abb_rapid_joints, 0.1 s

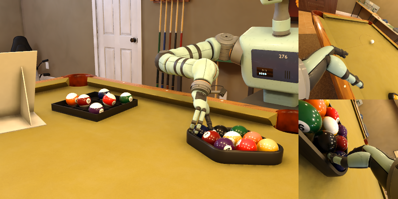R joints 88 48 -64 102 63 -78 63, 638 -57 44, 25 -14 -96, 82 56 13, 31, tips 64 21 91, 18 75 105, 3 55 105. L joints -38 43 112 141 135 -104 139, 244 472 272, 80 -38 -47, -22 -91 35, 81, tips 13 10 103, 18 -89 104, 3 -89 105. Torso joints 111. Base. Camera 1389 412 379, -73 -63 -27, -66 75 0
T_ROB_R: MoveAbsJ [87.7,47.7,-64.3,101.7,63.2,-78.1,62.8], vmax, fine, tool0;
T_ROB_R: g_MoveTo 30.9;
T_ROB_R: Set_thumb [64.3,21.5,91.0];
T_ROB_R: Set_index [18.1,74.7,104.9];
T_ROB_R: Set_middle [3.1,55.2,105.1];
T_ROB_L: MoveAbsJ [-38.5,43.0,111.6,141.0,134.6,-103.7,139.1], vmax, fine, tool0;
T_ROB_L: g_MoveTo 80.6;
T_ROB_L: Set_thumb [12.7,10.3,103.3];
T_ROB_L: Set_index [17.8,-89.0,104.3];
T_ROB_L: Set_middle [3.4,-89.5,105.3];
Set_torso [110.5];
Set_base [0.0,0.0,0.0];

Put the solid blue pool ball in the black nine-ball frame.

T_ROB_R: g_MoveTo 32.3;
T_ROB_R: Set_thumb [69.3,19.5,87.0];
T_ROB_R: Set_index [18.1,72.9,104.9];
T_ROB_R: Set_middle [3.1,55.3,105.1];
